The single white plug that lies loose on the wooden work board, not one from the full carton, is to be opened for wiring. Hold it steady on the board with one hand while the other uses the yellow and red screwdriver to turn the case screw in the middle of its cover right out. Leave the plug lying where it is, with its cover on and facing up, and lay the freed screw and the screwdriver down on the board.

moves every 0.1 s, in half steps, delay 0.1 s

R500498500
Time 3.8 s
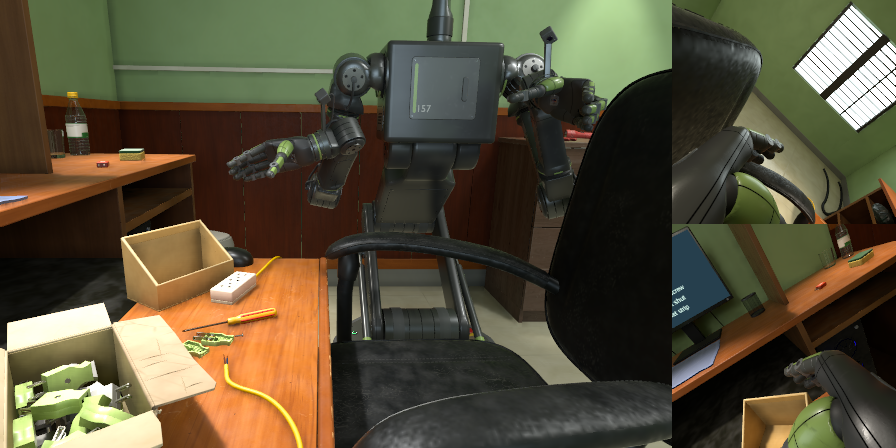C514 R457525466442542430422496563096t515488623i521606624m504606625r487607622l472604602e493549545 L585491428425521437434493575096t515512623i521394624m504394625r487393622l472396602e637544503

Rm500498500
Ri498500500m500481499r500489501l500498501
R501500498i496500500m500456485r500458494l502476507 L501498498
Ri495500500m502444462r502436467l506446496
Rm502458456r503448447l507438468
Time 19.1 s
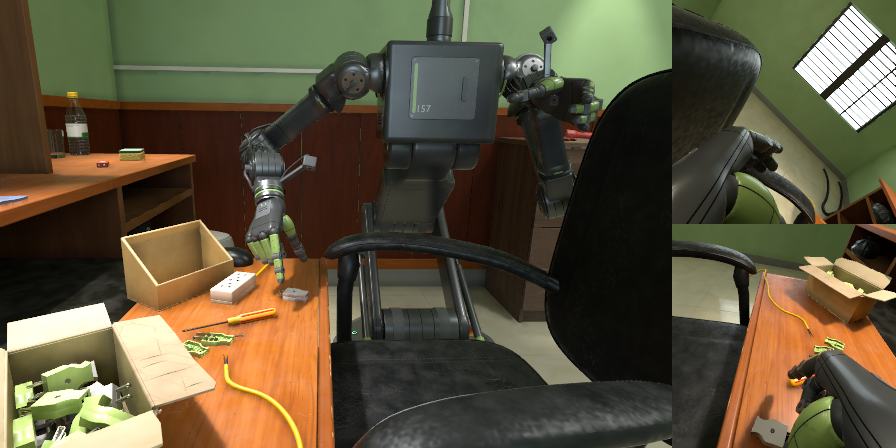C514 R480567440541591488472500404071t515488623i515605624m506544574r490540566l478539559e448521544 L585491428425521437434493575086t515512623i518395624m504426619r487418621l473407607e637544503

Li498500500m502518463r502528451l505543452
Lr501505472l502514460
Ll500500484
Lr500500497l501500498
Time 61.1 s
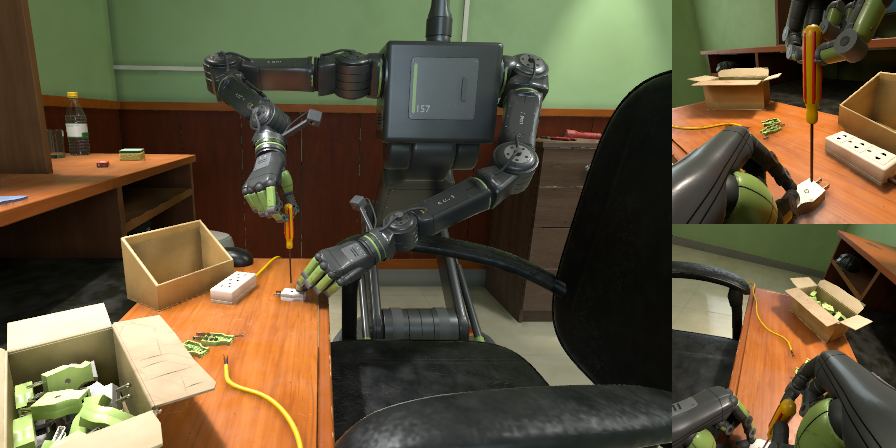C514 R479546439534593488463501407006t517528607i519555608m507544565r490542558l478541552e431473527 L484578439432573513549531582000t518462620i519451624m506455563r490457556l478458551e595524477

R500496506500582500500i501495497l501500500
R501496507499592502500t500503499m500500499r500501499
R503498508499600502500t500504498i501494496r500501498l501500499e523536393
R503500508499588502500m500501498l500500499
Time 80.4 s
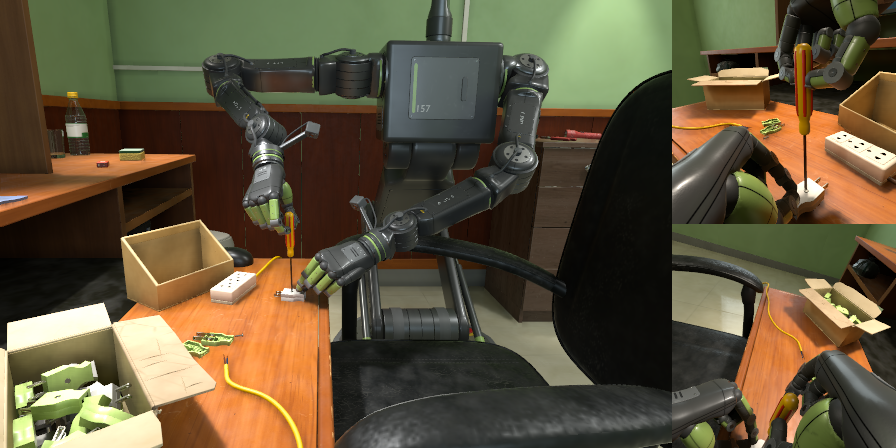C514 R479551437535593495486500401006t519529607i519556608m507545563r490543556l478542551e431475524 L484578440432573513549531582000t518463620i519451624m506455563r490457556l478458551e595524478

R503502497498460499500
R503502497498458499500
R505502498500456500500
R507502499500456500500
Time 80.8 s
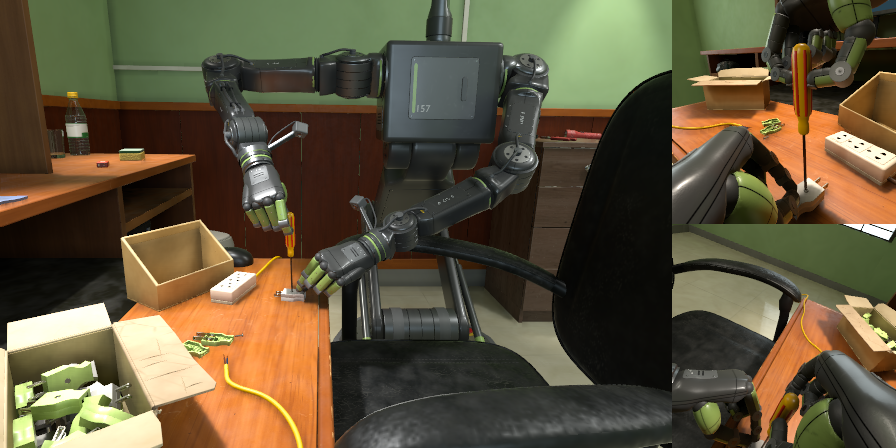C514 R480551437535593505516499401006t519530607i519556608m507545563r490543556l478542551e431476521 L484578440432573513549531582000t518463620i519451624m506455563r490457556l478458551e595524478

R507502499500454500500
R507502499500450500500
R511502500500432500500e512512440
R513502501501412498500
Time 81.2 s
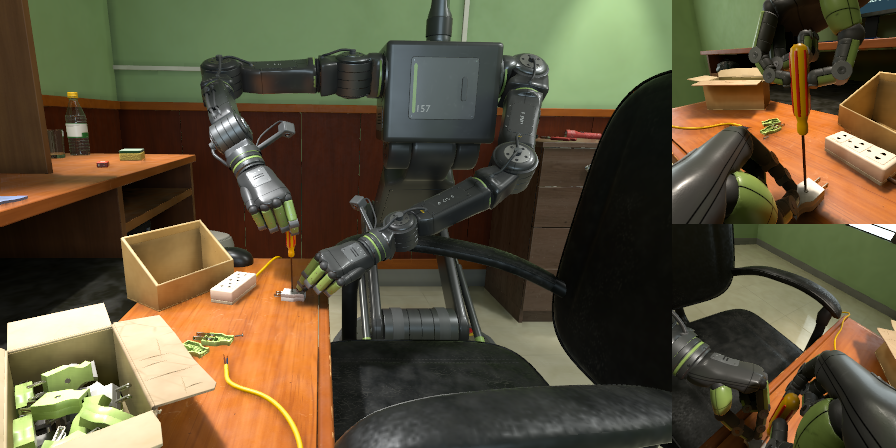C514 R481551437531593517550500413006t519530607i519556608m507545563r490543556l478542551e433478512 L484578440432573513549531582000t518463620i519451624m506455563r490457556l478458551e595524478

R514502502501400498500
R514502503501398498500
R512502507500398500500t497502498i502492496
R511502509500396500500e555514408
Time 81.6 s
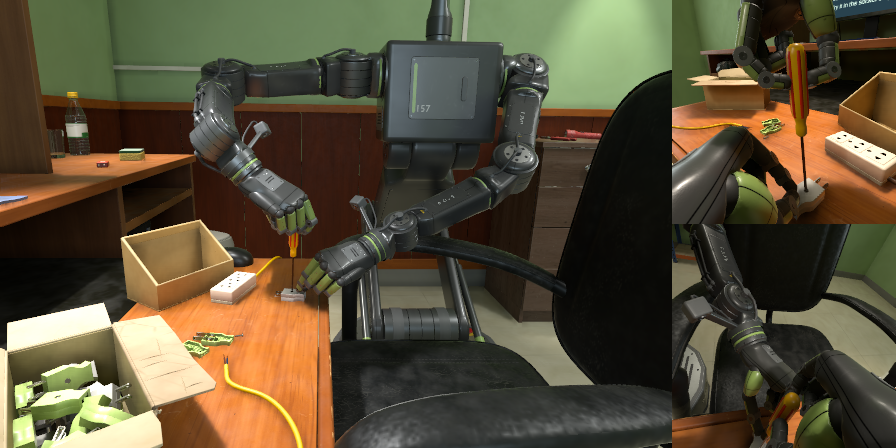C514 R482551438515593532591499459006t518530607i519556608m507545563r490543556l478542551e438482497 L484578440432573513549531582000t518463620i519451624m506455563r490457556l478458551e595524478

R509500510500396500500e558506412
R506500511500398500500e557506424
R504500512502398501500e555504436
R501500513502400501500e549500449
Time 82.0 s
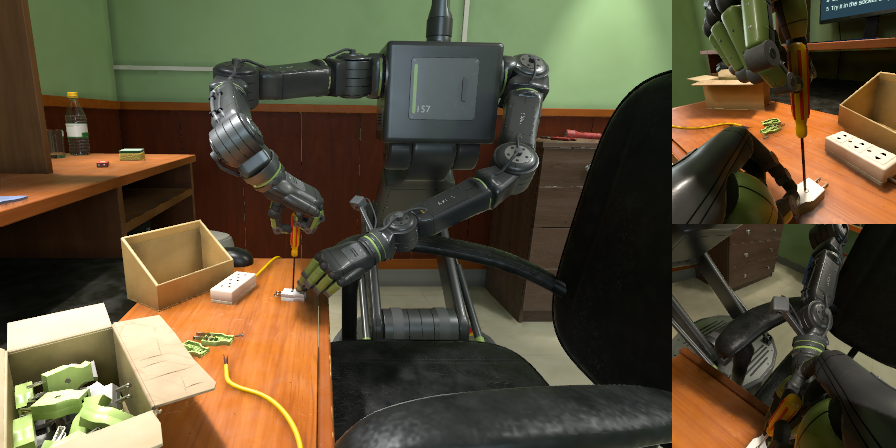C514 R483551440489594533594499533006t516529606i520556608m507545563r490543556l478542551e450484480 L484578439432573513549531582000t518463620i519451624m506455563r490457556l478458551e595524477

R499500513502410501500e537498463
R498500510503426499500e525496476
R500500506502444501500
R498500504500462500500
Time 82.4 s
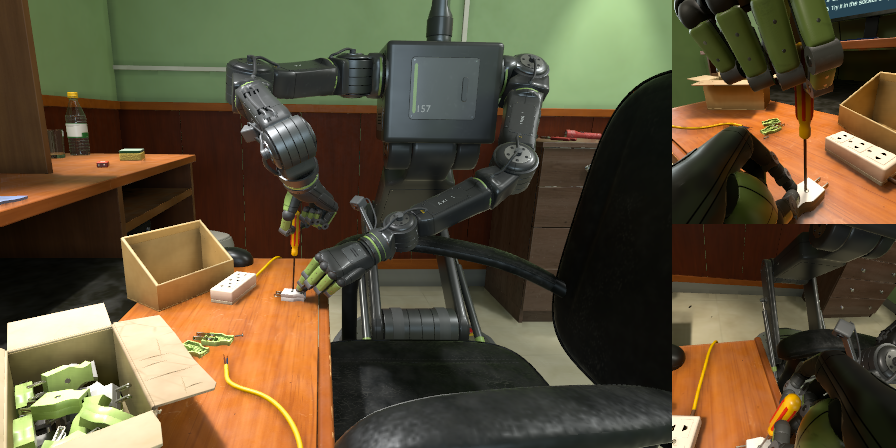C514 R482552441471593520555499584006t516529606i520556608m507545563r490543556l478542551e457483471 L484578439432573513549531582000t518462620i519451624m506455563r490457556l478458551e595524477

R498500504500480500500
Li500503499
hold
R502500501
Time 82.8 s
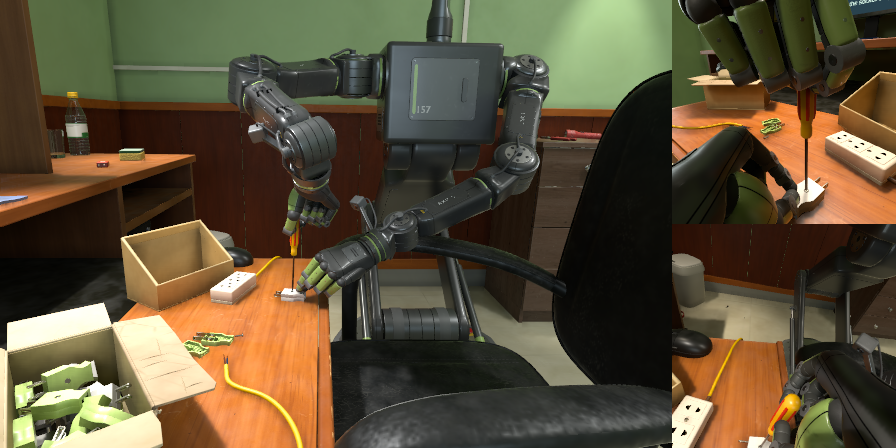C514 R482552442468593515539499592006t516529606i520556608m507545563r490543556l478542551e458483470 L484578440432573513549531582000t518462620i519451624m506455563r490457556l478458551e595524477

Rt501502499i500493496
hold
hold
hold
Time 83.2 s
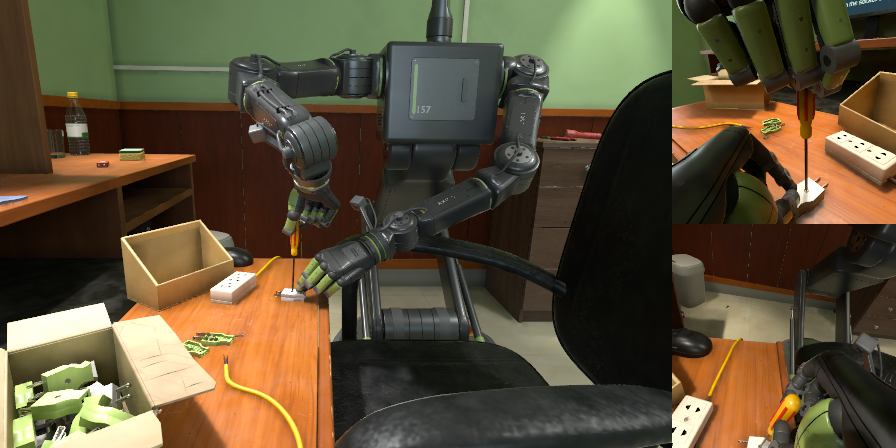C514 R482552442468593515539499592006t517529607i519556608m507545563r490543556l478542551e459483470 L484578439432573513549531582000t518462620i519451624m506455563r490457556l478458551e595524477

hold
hold
hold
hold
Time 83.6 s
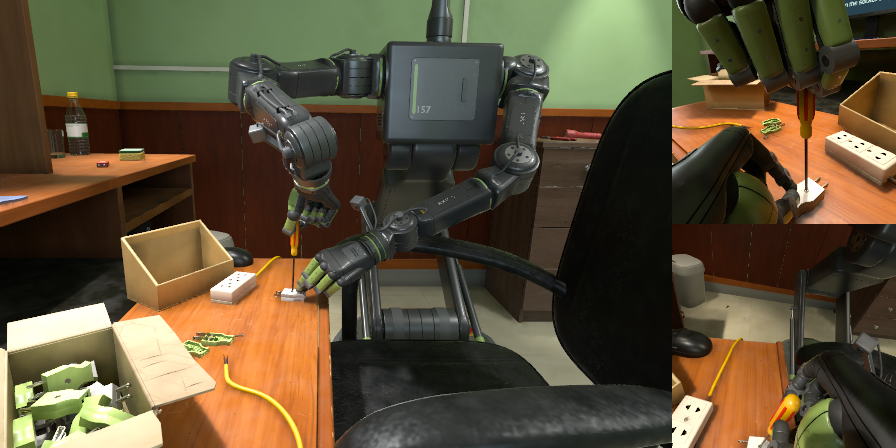C514 R482552442468593515539499592006t517529607i519556608m507545563r490543556l478542551e459483470 L484578440432573513549531582000t518462620i519451624m506455563r490457556l478458551e595524477

hold
hold
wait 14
R501492503
R501484503
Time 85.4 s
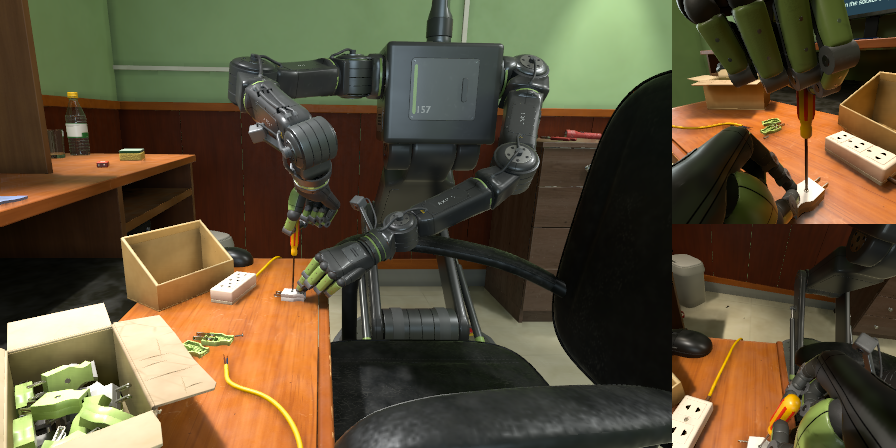C514 R482552442468593515539499592006t517529607i519556608m507545563r490543556l478542551e459483470 L484578440432573513549531582000t518462620i519451624m506455563r490457556l478458551e595524477

R500478500t499502498i501494497 Li500503498
R502480501t499500499i501496498
R502486501m500499502r500499501l501499501 Lt498502501
Rm500499503r500499502l501499502
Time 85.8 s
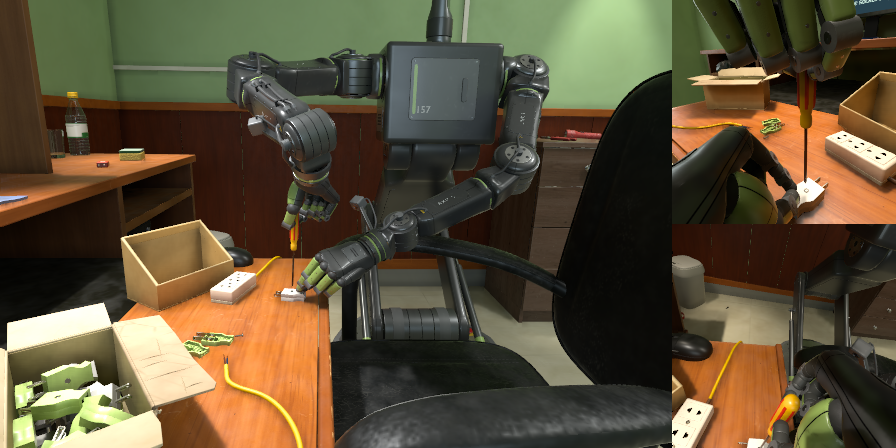C514 R482548442468593515539499592006t517529607i519556608m507545563r490543556l478542551e458481471 L484578439432573513549531582000t518462620i518451624m506455563r490457556l478458551e595524477

Rm500499503l501499502
R501498503m500500502r500500502
hold
hold
hold
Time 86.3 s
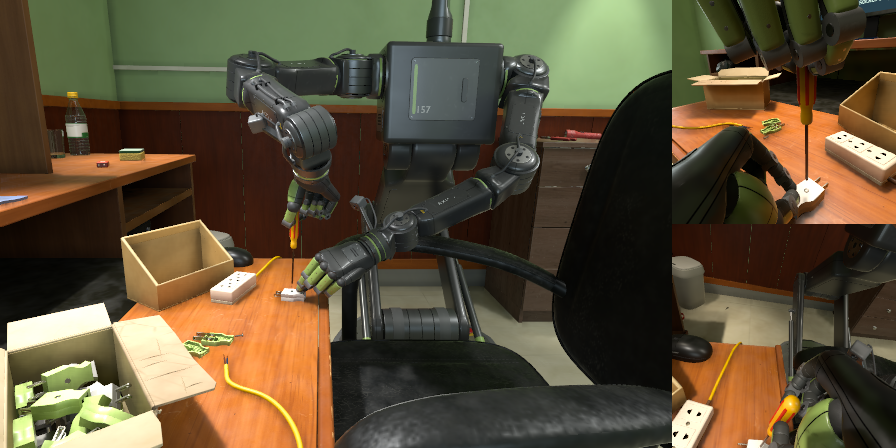C514 R482548442468593515539499592006t516528607i519555608m507544566r490542559l479541553e458481471 L484578439432573513549531582000t518462620i518451624m506455563r490457556l478458551e595524477

Lt498502500
R502498501500502500500m500500501l500500501
R503498497500522500500t500502499i500496498m499500500
R502498494498546499500t500503499i500495498m500500499r499500499l500500499
R501498492498576499500i501495498e478502521
R501498492500598500500e466500536
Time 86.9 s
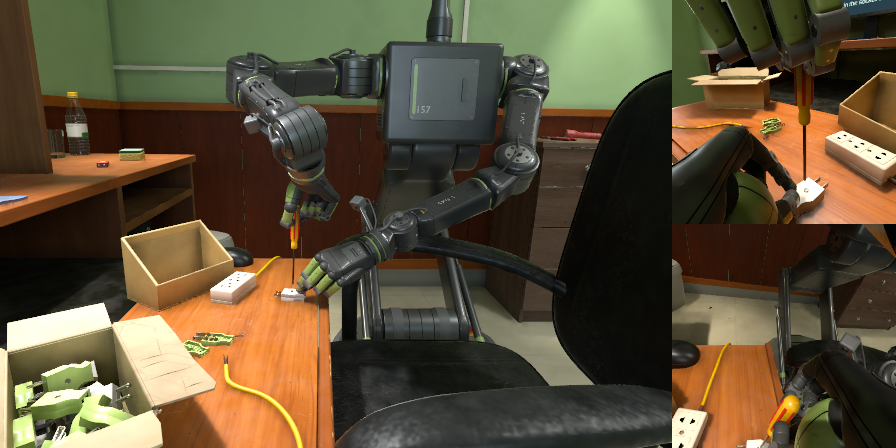C514 R482548441472594522560499580006t517529607i519556608m506544566r490542559l478541553e455482473 L484578439432573513549531582000t518463620i518451623m506455563r490457556l478458551e595524477

R499498491500608500500i501494496m500500499r500500499e453502552
R499498493499612502500t500503498i501493496m500500498r500501498l500501499e441500569
R497496492497612501500t500504497i501492495
R494496493498612499500t501505497i502491495l500501499
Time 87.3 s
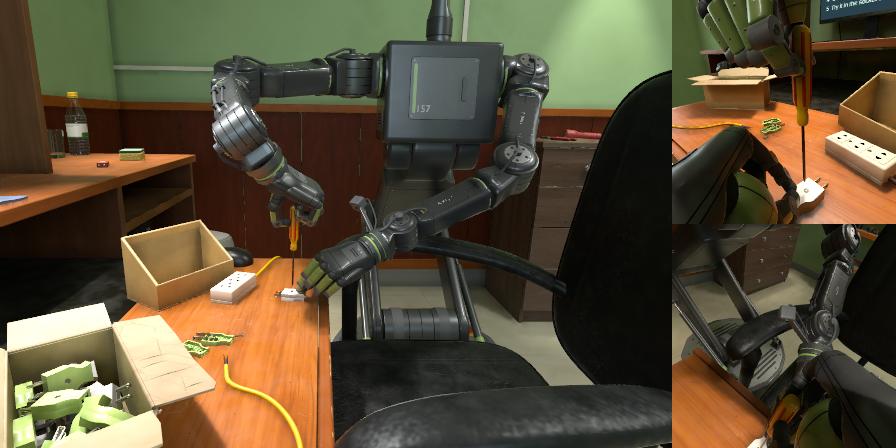C514 R483548439496593535599500512006t517529607i519556608m507544564r490542557l478541552e444482487 L484578439432573513549531582000t518463619i518451623m506455563r490457556l478458551e595524477

R492498494498612499500t501506496i502490494m500501499
R491498496499610502500t500506496
R492496499499604502500r500500499 Lt498501501
R492498503497600501500
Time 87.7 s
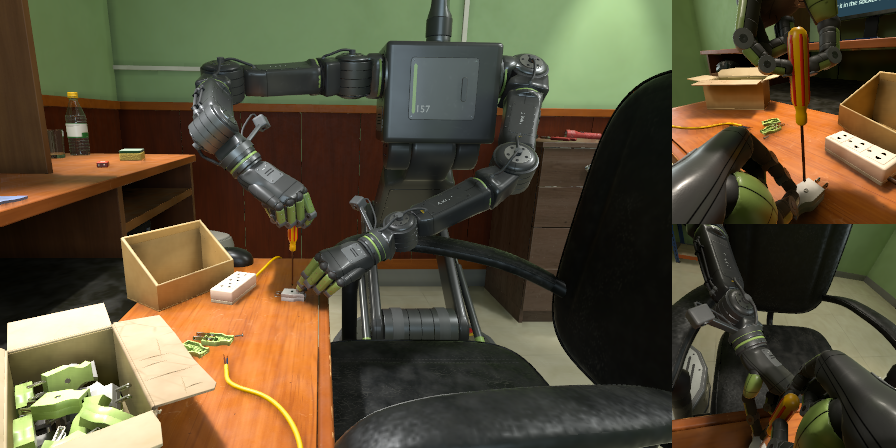C514 R482548438520593529582500443005t518530608i518556609m507545563r490543557l478542551e436480504 L484578439433573513549531582000t518463619i518451623m506455563r490457556l478458551e595524477

R494498504497582501500
R497496503498562499500
R498496504498550499500
R498498504500546500500t499503496i502490494l500500499
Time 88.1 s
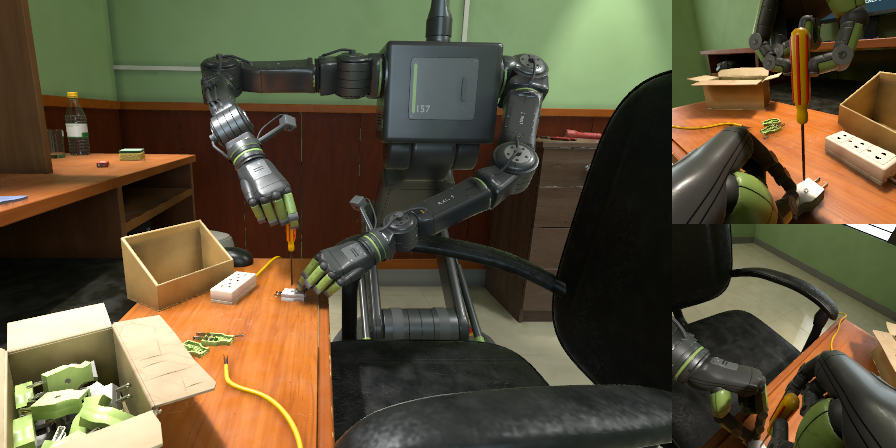C514 R480548437533594512534499406005t518531608i518557609m507545563r490543556l478542551e432476519 L484578440432573513549531582000t518463620i518451623m506455563r490457556l478458551e595524477

R498498504500546500500t499500497i502493496
R498498504500546500500t499501497l501500500 Li500502499
R498498504500546500500t499501498r500500501
R498498504500546500500i500494497m500499501l501499501
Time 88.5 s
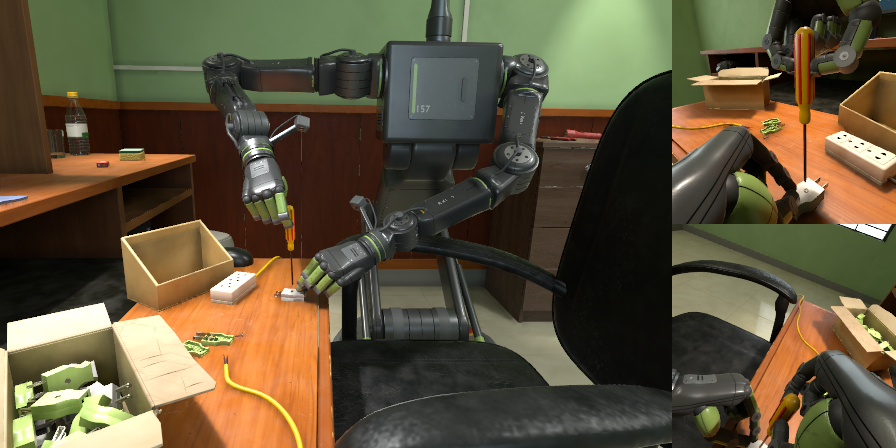C514 R480548437535594500501499400006t517529607i519556608m507545563r490543556l478542551e431474525 L484578440432573513549531582000t518463620i518451623m506455563r490457556l478458551e595524477

R498498504500546500500
R498498504500548500500
R498500504499562502500t500503498i501493496
R500498504499576502500t500502498
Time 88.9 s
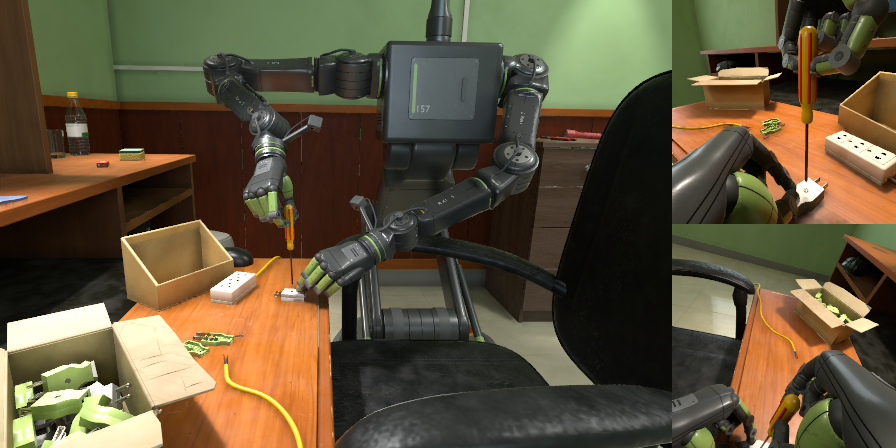C514 R479548438532594486462500408006t516529607i519556608m507544564r490543557l478541552e431475524 L484578440432573513549531582000t518462620i518451623m506455563r490457556l478458551e595524477

R500496506499586502500t501504498i502492496m500500499r500500499e508518434
R501496507500596500500i502491495l500501500
R501496507499596502500t500506497m500501499e531524387 Li501503499
R503502508501580503500t500506496i502489493
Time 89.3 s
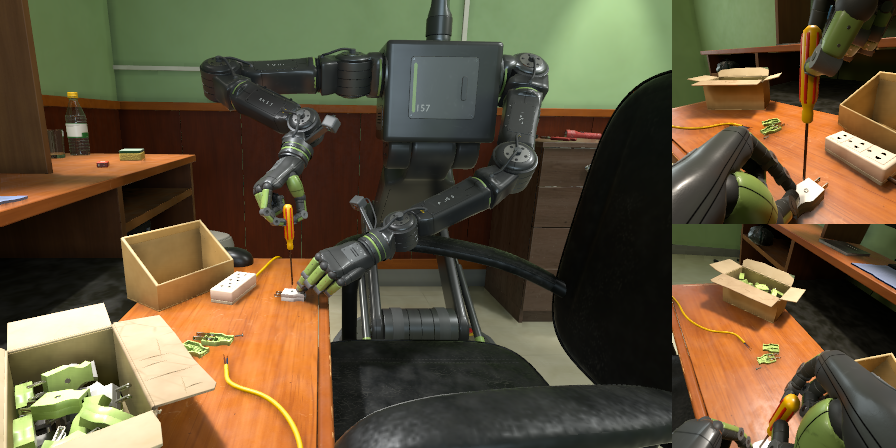C514 R478548439520593470418499443005t517530607i519556608m507544563r490542556l478541551e433478512 L484578440433573513549531582000t518463620i518451623m506455563r490457556l478458551e595524478

R502500505501558503500
R502504505502530501500i502489493 Li500503499
R502504501t499503496i502491494r500501499l500500499
R502502501t499500497i502493496
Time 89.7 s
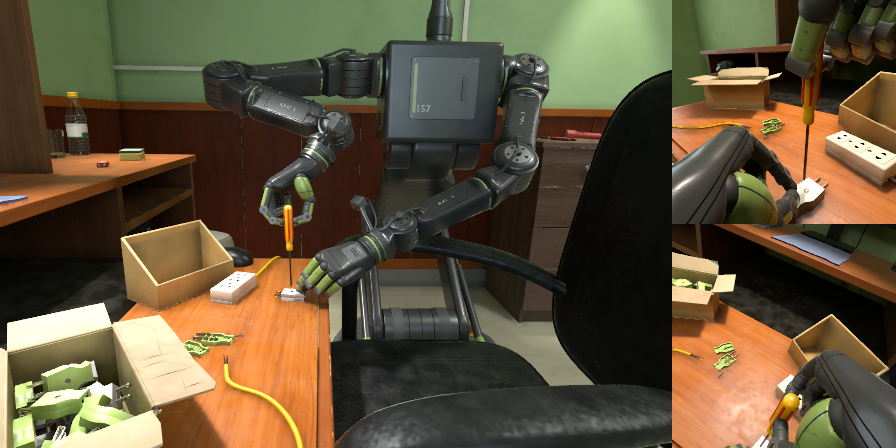C514 R478548440505593465401499483005t518531608i518557609m507545563r490543556l478542551e439482497 L484578439432573513549531582000t518463620i519451624m506455563r490457556l478458551e595524478

Rr500501500l501500500
Ri501493496m500499501r500500501
Ri500494497l501499501
Rt500502499r500499501
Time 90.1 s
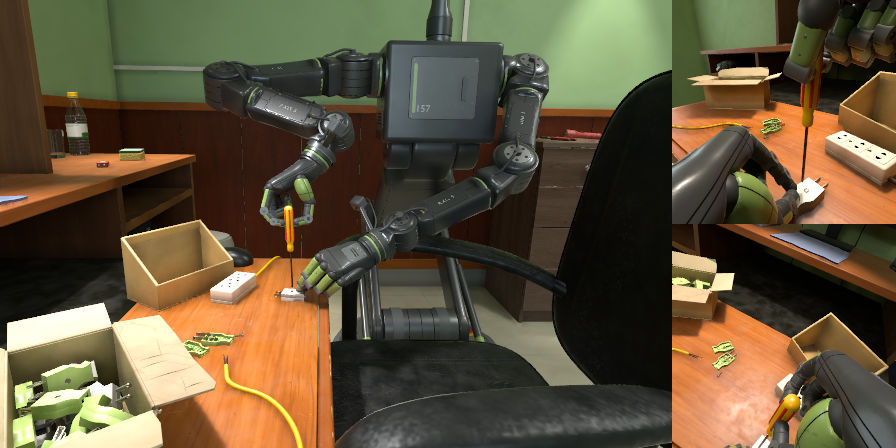C514 R478549440505594465401499483006t517529607i520555608m507545563r490543556l478542551e439482496 L484578439432573513549531582000t518463620i519451624m506455563r490457556l478458551e595524478

hold
R502498501500502500500
hold
hold
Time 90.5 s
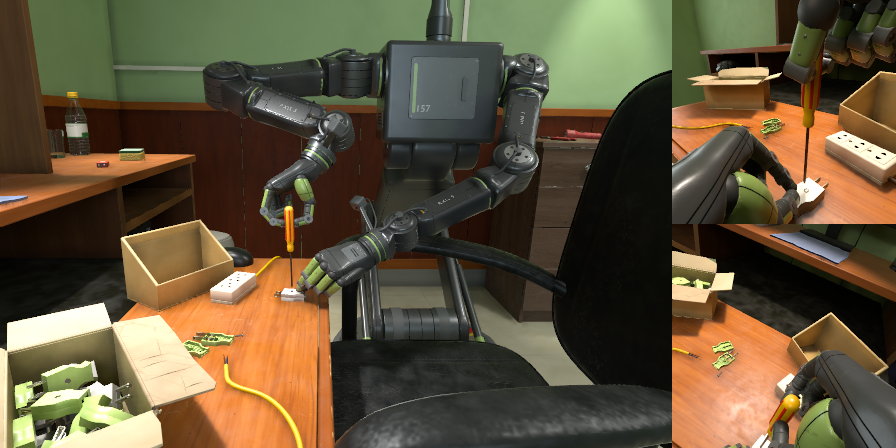C514 R478549440505594465401499484006t517529607i519555608m507544564r490542557l478541552e439483496 L484578439432573513549531582000t518463620i519451624m506455563r490457556l478458551e595524478

hold
R498500506
R494504508 Lt498501501
R497506507
R501506503
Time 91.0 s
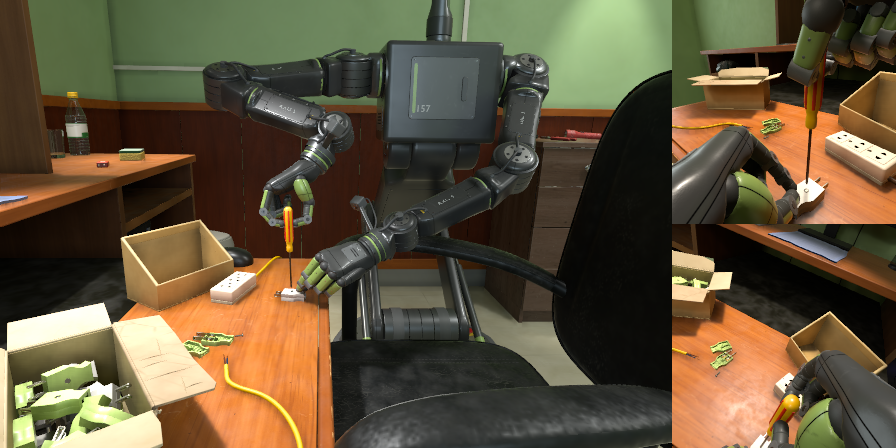C514 R477550440505594465401499484006t517529607i519555608m507544564r490542557l478541552e439483497 L484578439432573513549531582000t518463620i519451624m506455563r490457556l478458551e595524478

R502504501
R502504501
R502502501
R502502501
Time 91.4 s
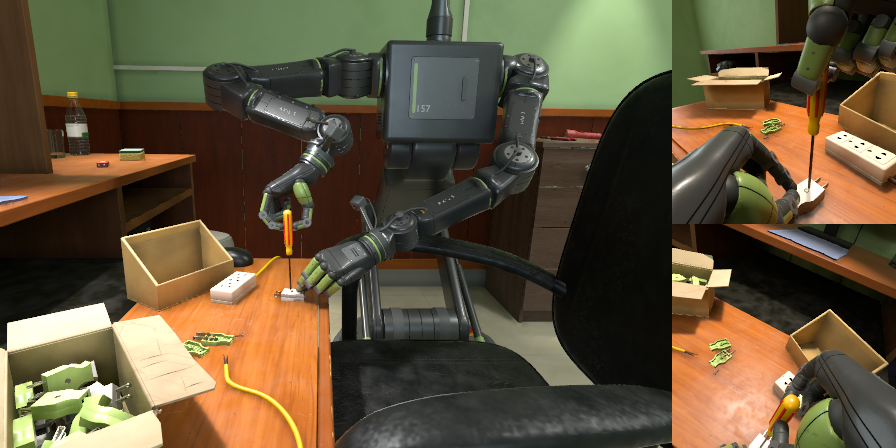C514 R477551441505594465401499484006t517529607i519555608m507544564r490542557l478541552e439483497 L484578439432573513549531582000t518462620i519451624m506455563r490457556l478458551e595524478

hold
R500500500
Rt500503498i502493496
Rt500504498
R502500501t500505497i502492495r500501499l500501500
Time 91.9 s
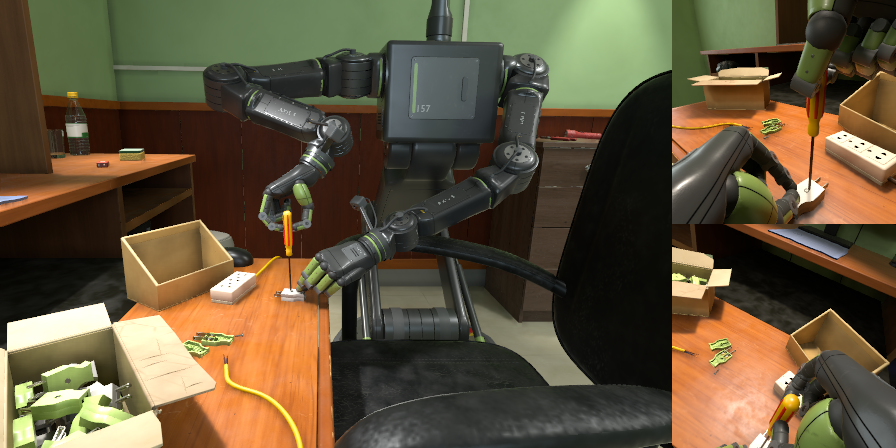C514 R477552441505594465401499484005t517529607i520556608m507544564r490542557l478541552e439483497 L484578439432573513549531582000t518462620i519451624m506455563r490457556l478458551e595524478

Rt499503498i500492496m500501499
Rt499504497i500491495
R502496501t500504497
R502490501t500506497i502490494l500500499
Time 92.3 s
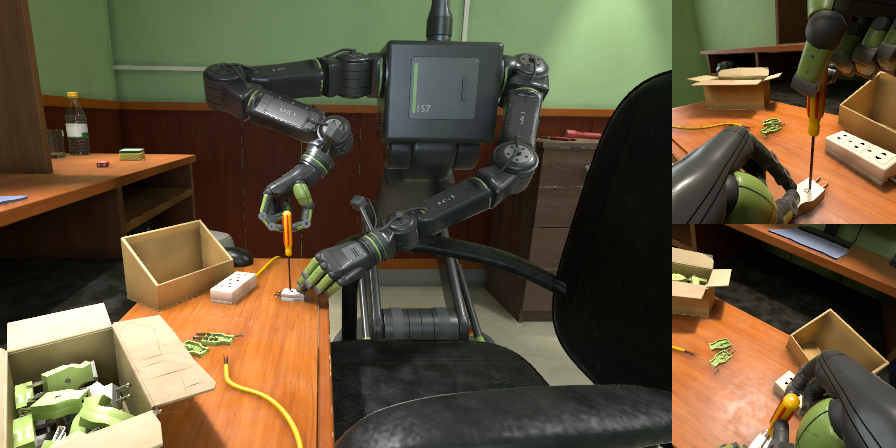C514 R477551441505594465401499484006t517530607i518556609m507545563r490543556l478542551e439483497 L484578439432573513549531582000t518462620i519451624m506455563r490457556l478458551e595524478

R501488498t500505497
R499490497t500502497i502492495
R501496498t499500498i501493496
R503502499m500500501l501500501
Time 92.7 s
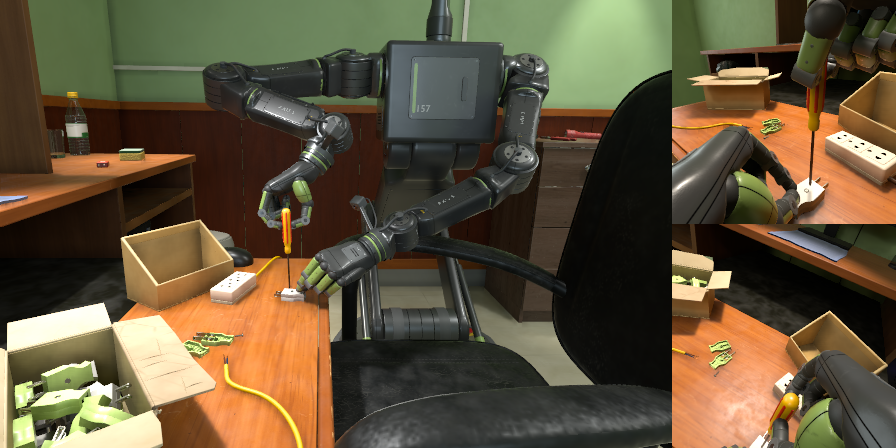C514 R477550440505594465401499484005t517530607i519556609m507545563r490543556l478542551e438483497 L484578439432573513549531582000t518462620i519451624m506455563r490457556l478458551e595524478

R502504501i501493496r499499501
R502504501m500499501
R502504501
R502502501
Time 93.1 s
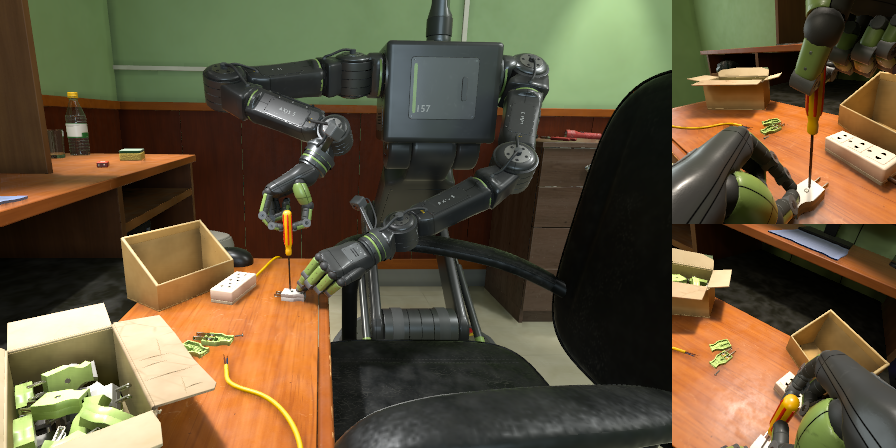C514 R477551440505594465401499484006t517529607i519555608m507545564r490542557l478542551e439483497 L484578439432573513549531582000t518462620i519451624m506455563r490457556l478458551e595524478

R499500502
hold
hold
R502500501
hold
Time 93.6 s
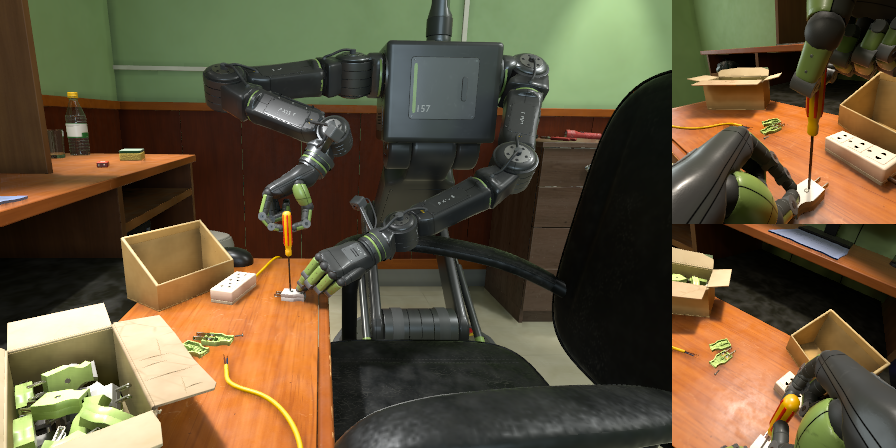C514 R477552440505594465401499484006t517529607i519555608m507544564r489542557l478542552e439483497 L484578439432573513549531582000t518462620i519451624m506455563r490457556l478458551e595524478

Rt500503498l500499501
hold
R502496501t500504498i502492496r500501499l500500499
R502492501t500505497i502491495m500501499
R503488499t500503497i502492495
